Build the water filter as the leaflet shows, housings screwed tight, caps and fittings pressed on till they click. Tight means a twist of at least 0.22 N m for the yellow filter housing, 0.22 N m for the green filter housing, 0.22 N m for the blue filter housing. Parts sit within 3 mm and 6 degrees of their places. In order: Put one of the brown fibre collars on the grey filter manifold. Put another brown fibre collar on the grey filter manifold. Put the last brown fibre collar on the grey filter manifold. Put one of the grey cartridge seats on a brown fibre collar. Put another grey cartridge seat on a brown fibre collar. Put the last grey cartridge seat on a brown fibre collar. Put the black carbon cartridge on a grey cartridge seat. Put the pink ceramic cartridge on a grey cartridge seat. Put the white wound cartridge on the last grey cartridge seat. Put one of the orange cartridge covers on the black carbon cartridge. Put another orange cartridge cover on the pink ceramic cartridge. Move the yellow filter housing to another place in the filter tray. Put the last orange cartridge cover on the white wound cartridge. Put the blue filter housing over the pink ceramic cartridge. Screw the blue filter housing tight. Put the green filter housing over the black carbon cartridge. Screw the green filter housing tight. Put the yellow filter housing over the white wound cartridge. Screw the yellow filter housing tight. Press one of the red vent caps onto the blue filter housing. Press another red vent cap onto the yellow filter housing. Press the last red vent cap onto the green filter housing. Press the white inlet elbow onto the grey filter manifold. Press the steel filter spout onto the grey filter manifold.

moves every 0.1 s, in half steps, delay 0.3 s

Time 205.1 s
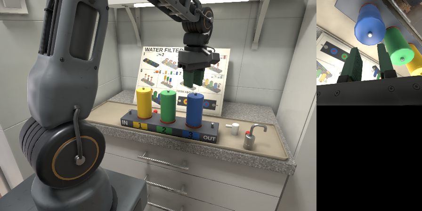C524 R529548394499600500416499446030e472476335

R608508475499478498500
R607512473499478498500
R605516474502480499500
R591534478502484499500
R568564484499486498500
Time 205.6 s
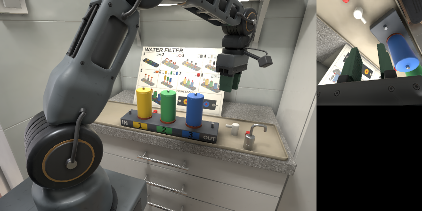C524 R557550387499600500428499431030e489484340

R542590491
R518604498500496500500
R503600501
R497586499
R500568500
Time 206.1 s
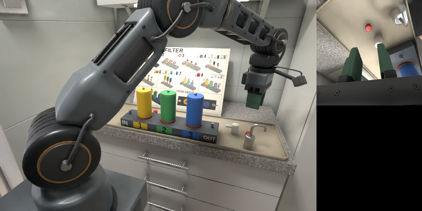C524 R573564383499600500435499424030e501494343

R500548500
R498528501
R498512501
hold
hold
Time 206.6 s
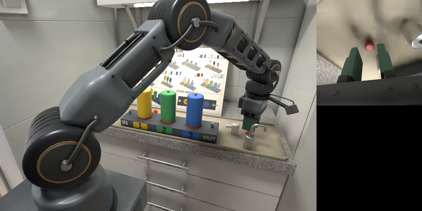C524 R573583383499600500435499424030e505500345

R500510500501500497500
R502520499
R502524499
R500518500
R500512500
hold
